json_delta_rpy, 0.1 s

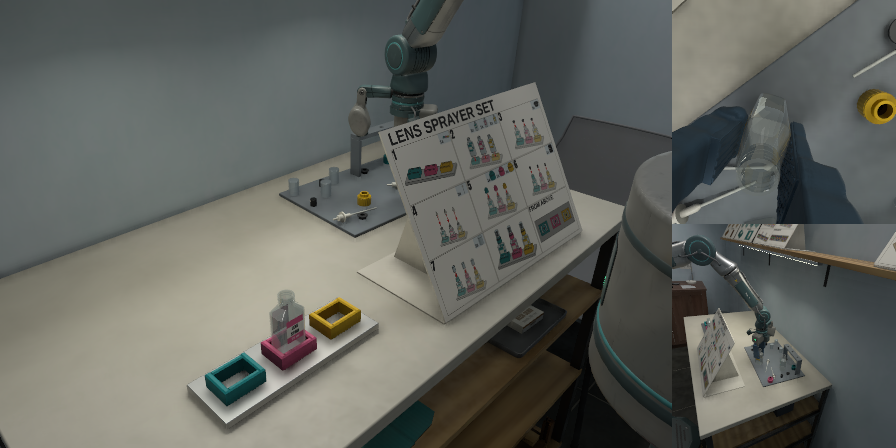R 653 -157 64, 0 0 -100, 84 54 0, 29. Base. Camera 2 714 532, 61 -63 -48, -72 -70 -1

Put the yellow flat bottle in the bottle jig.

{"arm": {"position": {"x": -0.2, "y": 0.7, "z": 6.2}, "rotation": {"roll": -0.1, "pitch": 0.2, "yaw": 0.0}, "grip": 0.22}}
